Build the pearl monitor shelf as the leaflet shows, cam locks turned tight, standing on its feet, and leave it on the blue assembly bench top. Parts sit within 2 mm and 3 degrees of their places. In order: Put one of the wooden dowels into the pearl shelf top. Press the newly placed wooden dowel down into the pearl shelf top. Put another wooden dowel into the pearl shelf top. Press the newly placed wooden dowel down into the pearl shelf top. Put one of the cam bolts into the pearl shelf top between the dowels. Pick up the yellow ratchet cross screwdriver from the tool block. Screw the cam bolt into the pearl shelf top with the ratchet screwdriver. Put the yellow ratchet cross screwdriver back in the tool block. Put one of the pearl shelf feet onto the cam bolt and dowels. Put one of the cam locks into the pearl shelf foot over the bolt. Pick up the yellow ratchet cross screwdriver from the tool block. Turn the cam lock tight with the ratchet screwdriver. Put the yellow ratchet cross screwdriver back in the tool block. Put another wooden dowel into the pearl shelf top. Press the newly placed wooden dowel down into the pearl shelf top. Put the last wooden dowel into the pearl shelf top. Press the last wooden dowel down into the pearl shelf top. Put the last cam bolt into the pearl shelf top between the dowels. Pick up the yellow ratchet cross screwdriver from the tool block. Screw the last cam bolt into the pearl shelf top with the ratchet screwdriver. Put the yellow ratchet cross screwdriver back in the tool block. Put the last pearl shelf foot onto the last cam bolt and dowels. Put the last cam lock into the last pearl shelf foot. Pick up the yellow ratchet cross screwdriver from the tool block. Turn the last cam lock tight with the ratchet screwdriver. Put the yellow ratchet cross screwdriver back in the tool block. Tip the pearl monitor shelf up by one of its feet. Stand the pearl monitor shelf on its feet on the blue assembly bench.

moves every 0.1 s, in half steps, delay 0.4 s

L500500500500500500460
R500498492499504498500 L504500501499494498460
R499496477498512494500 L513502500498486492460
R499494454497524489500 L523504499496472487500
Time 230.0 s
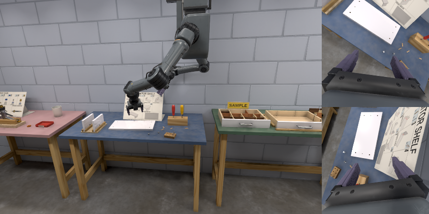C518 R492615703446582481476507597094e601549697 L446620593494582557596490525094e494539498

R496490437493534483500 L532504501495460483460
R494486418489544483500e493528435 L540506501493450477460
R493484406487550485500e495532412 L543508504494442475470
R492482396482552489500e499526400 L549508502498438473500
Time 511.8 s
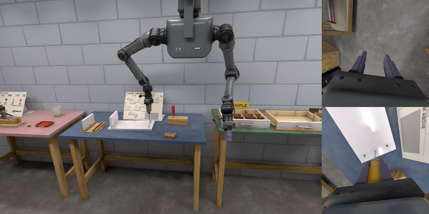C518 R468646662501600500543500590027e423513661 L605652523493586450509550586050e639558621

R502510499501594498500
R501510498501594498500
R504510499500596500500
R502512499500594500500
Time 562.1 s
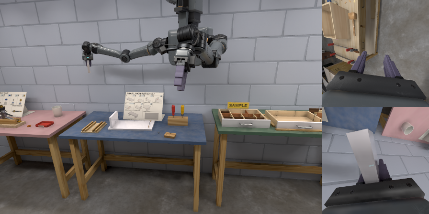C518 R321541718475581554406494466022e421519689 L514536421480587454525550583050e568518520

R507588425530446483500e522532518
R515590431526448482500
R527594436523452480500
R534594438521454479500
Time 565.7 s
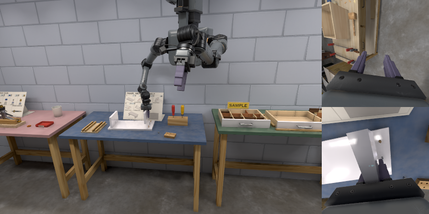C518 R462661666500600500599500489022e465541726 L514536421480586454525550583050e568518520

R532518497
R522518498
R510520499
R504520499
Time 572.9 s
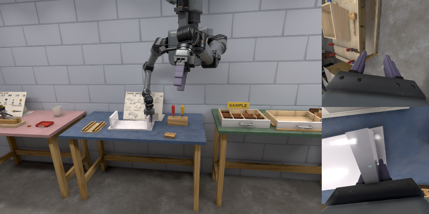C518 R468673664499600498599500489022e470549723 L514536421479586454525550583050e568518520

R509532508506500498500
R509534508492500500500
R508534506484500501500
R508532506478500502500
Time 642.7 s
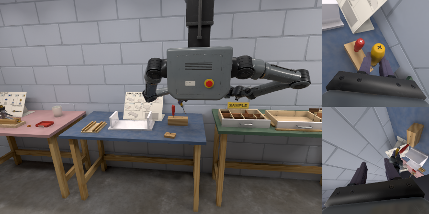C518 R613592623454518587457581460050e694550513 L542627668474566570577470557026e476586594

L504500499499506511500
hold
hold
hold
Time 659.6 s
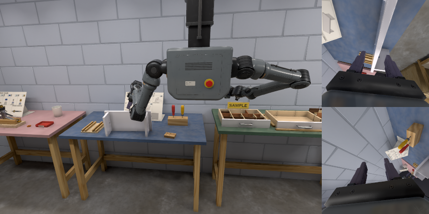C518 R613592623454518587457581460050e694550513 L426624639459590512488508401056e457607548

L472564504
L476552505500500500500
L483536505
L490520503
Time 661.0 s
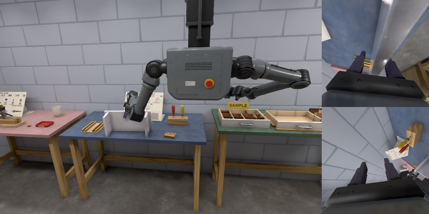C518 R613592623454518587457581460050e694550513 L416646639459590511490508401056e455606545

hold
hold
hold
L500484508510500499500
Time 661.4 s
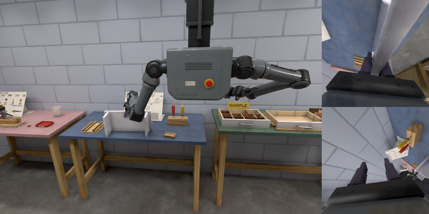C518 R613592623454518587457581460050e694550513 L416646639459590511490508401022e455606545

L503470516520502498500
L503456530530502497500
L503454539532500497500
L504450547532500497500
L505458551532500497500e521506506
L505470551534500496500
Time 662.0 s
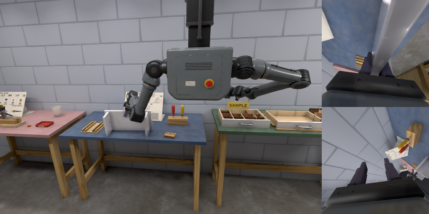C518 R614592623454518587457581460050e694550513 L416644641460590518489515402022e457607543

L504478549534500496500
L506482546534500496500
L506484546534500494500
L504490541534500494500
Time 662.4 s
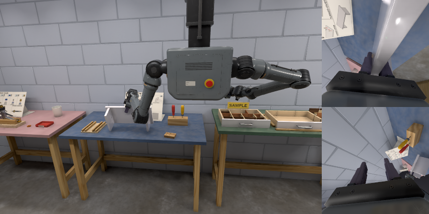C518 R614592623454518587457581460050e694550513 L417637650462583540490539409022e462610543

L502492535536500495500
L502500527536500495500
L503504516536500494500
L502508506536500494500e525508478
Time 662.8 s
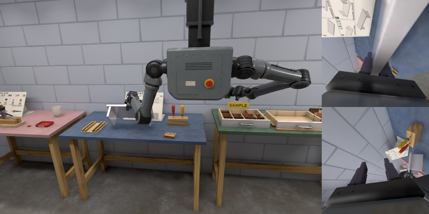C518 R614592623454518587457581460050e694550513 L418635660464571560491561422022e467611543

L498510492538500495500
L496516478538500495500
L496518466538500495500
L495522464536500495500
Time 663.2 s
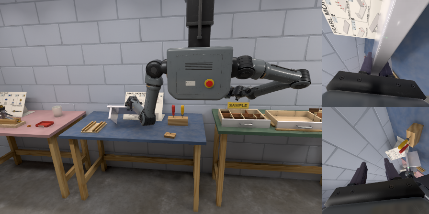C518 R614592623454518587457581460050e694550513 L419637666466555576493579440022e474613541

L495524464532500497500
L495526470530500497500
L496524474529500498500
L497522476522500498500
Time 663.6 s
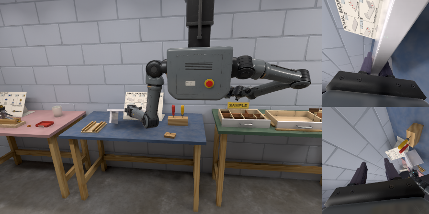C518 R613592623454518587457581460050e694550513 L418642661467534588496593462023e479615534

L496520478520500498500
L496520478518500499500
L497518482514500498534
L497508490506500498500
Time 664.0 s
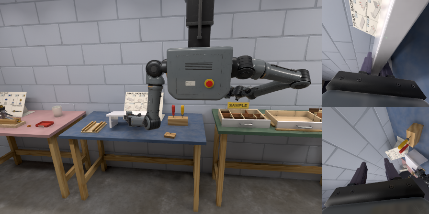C518 R613592623454518587457581460050e694550513 L418649654468514594498599485022e481615529

L498500499500500500500
hold
hold
L499504498
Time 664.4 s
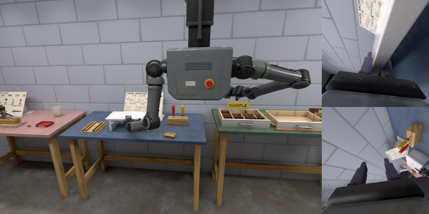C518 R613592623454518587457581460050e694550513 L417654649468500595500600500022e480615529

hold
hold
hold
hold
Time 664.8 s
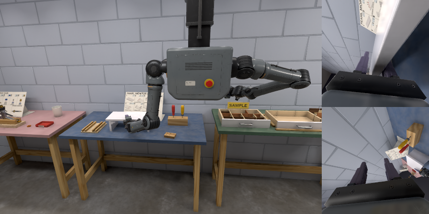C518 R613592623454518587457581460050e694550513 L417653649468500595500600500045e480615529

L506500486
L513500467
L519502444
L523500430
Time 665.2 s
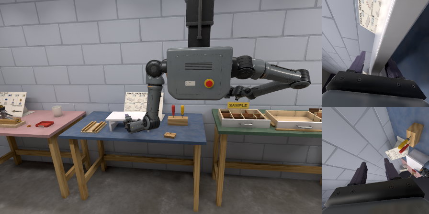C518 R613592623454518587457581460050e694550513 L417654648468500595500600500056e480615529

L525490424
L523476422502500499500
L514452435
L507432452
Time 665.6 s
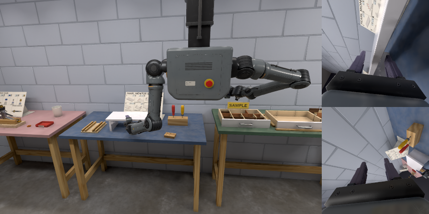C518 R613592623454518587457581460050e694550513 L420654639468501595500600499056e483615523

L502426466
L498430473
L497446482
L499464490
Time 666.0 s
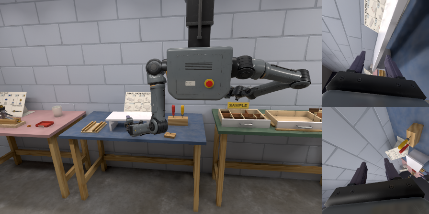C518 R613592623454518587457581460050e694550513 L424646624468500595501600500056e491612508

L501482496
hold
hold
L498500501
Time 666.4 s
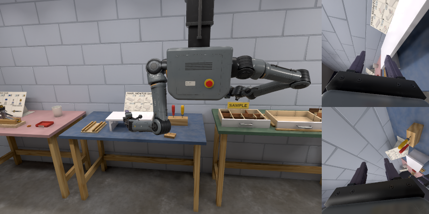C518 R613592623454518587457581460050e694550513 L424633619468500595501600500056e495609500

hold
hold
hold
hold
hold
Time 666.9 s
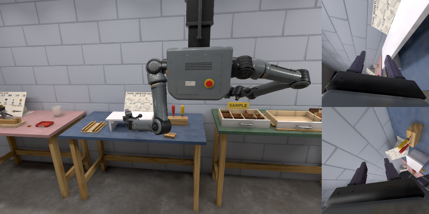C518 R613592623454518587457581460050e694550513 L424631618468500595500600500056e496609499

hold
hold
hold
hold
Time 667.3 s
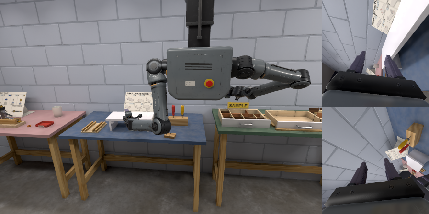C518 R613592623454518587457581460050e694550513 L423631618468500595500600500056e496609499

hold
hold
hold
hold
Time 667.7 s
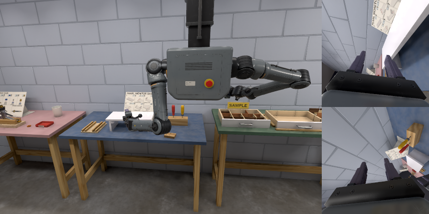C518 R613592623454518587457581460050e694550513 L423631618468500595500600500056e496609499

done
